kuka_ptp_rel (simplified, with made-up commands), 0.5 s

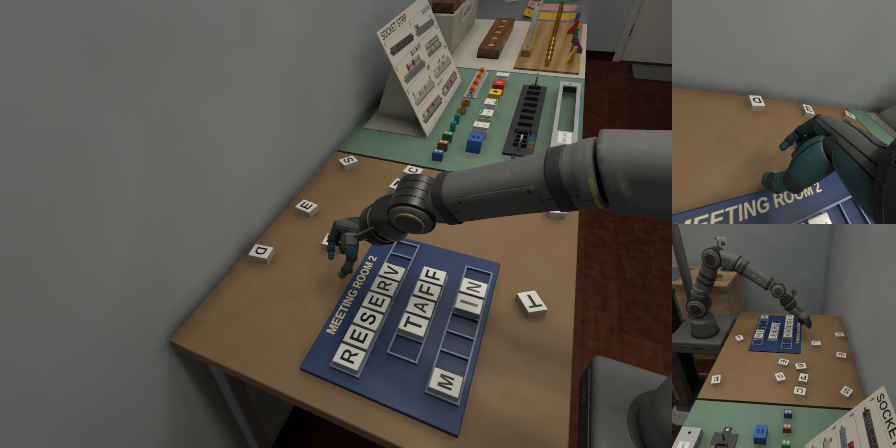R joints -4 20 -10 101 -13 20 55, 594 -40 57, 23 28 -93, 75 -66 -1, 23, tips 13 14 104, 13 63 105, 5 37 61. Torso joints 380. Base. Camera 360 379 556, 37 -67 -65, -90 -43 -6

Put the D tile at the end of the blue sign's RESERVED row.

PTP_REL {A1 -14.64, A2 32.18, A3 -24.32, A4 -34.13, A5 6.08, A6 11.25, A7 44.45}
GRIP(27.7)
SET_thumb({thumb_x 0.0, thumb_y -4.9, thumb_z 0.4})
SET_index({index_x 0.0, index_y 6.1, index_z 0.3})
